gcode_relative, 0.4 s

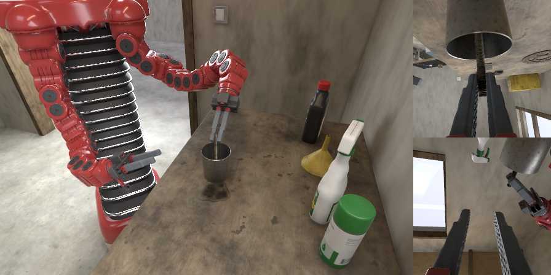R 697 90 1011, 52 75 41, -79 61 -11, 32. L 739 272 1046, 60 -57 -57, 69 72 1, 10. Camera 1273 3 1462, -75 33 -57, 42 91 -2

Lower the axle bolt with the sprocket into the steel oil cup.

T1 G91 G1 X0.0 Y-0.1 Z0.0
T2 G91 G1 X-0.1 Y-0.2 Z-0.4 A0.0 B-0.1 C0.0 S45.9
